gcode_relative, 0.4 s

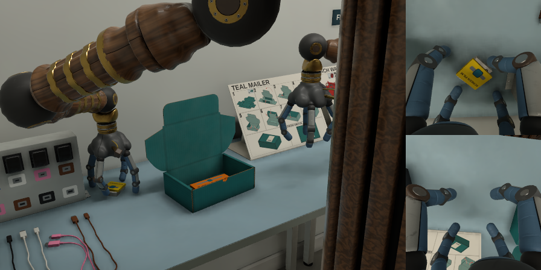R 455 -289 153, 0 0 -100, 63 77 0, 95, tips 0 -57 178, 58 0 178, -1 57 178, -57 0 179. L 733 279 28, 0 0 -100, -67 74 0, 80, tips 0 50 179, 74 0 188, 0 -50 179, -82 0 188. Base. Camera -406 577 590, 82 -46 -34, -50 -87 -4

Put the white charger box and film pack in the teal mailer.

T1 G91 G1 X-0.3 Y-0.1 Z0.1
T2 G91 G1 X-0.1 Y-0.2 Z-9.0 A0.0 B0.0 C0.0 S79.0
T2 M100 (ring) 4.1 0.0 0.0
